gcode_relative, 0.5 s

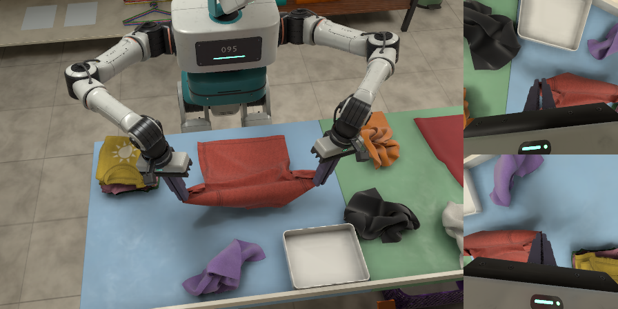R 560 -179 101, 7 23 -97, -32 -92 -24, 3. L 560 205 100, 7 -20 -98, 34 -92 22, 7. Base. Camera 1194 -113 1115, -60 7 -80, 12 99 -1

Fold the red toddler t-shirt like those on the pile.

T1 G91 G1 X6.5 Y-4.0 Z10.5 A1.7 B-0.1 C-3.0 S0.0
T2 G91 G1 X6.9 Y6.4 Z10.0 A-3.2 B-0.4 C1.5 S7.8
